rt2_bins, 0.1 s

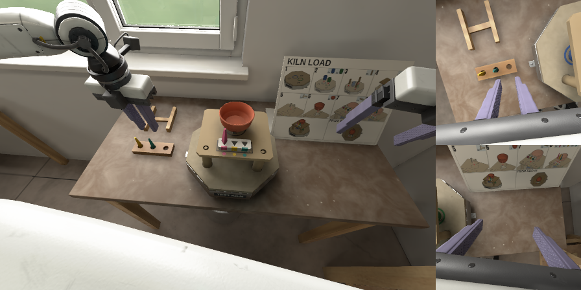R 465 -277 238, 30 -2 -95, -9 -100 0, 112. L 426 293 173, 14 1 -99, 4 -100 0, 30. Base. Camera 142 16 524, 59 13 -80, 22 -98 0

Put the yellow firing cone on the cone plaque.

0 128 128 128 128 128 128 32 128 136 124 128 128 143 195 128 128 128
